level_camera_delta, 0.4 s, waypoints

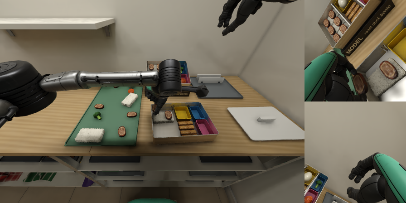R 218 40 375, 0 82 57, 0 -57 82, 14, tips 15 32 124, 24 62 126, 7 62 125, -10 40 66, -21 40 59. L 16 310 309, -21 98 0, -3 0 -100, 29, tips 15 -15 124, 15 -75 125, 6 -43 72, -9 -41 64, -22 -40 57. Base. Head 0 34. Camera 402, 0 67 74, 100 0 0

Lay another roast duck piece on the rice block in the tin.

R499500500500500500501t500499500i500500500m500499501r500500500l500500500 L510509501501496500496t500497500i501503499m500500501r500500500l500500500 B500500500 E500500
